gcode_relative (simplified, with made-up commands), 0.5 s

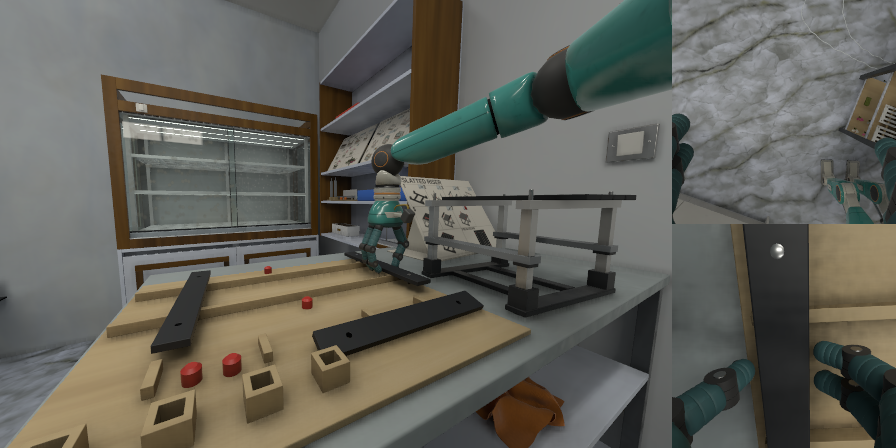R 461 -533 37, 0 0 -100, 32 95 0, 42, tips 0 -30 145, 12 29 147, -12 29 146. L 510 464 355, 26 0 -97, -1 -100 0, 126, tips 0 75 145, 12 -74 147, -12 -74 147. Base. Head -46 6. Camera 168 -66 184, 69 -71 -10, -72 -70 0

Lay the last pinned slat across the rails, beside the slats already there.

T1 G91 G1 X0.0 Y0.0 Z0.0 A0.0 B0.0 C0.0 S17.4
T1 M100 (thumb) 0.0 12.0 -2.6
T1 M100 (index) 0.0 -8.9 -1.6
T1 M100 (middle) 0.0 -8.7 -1.6
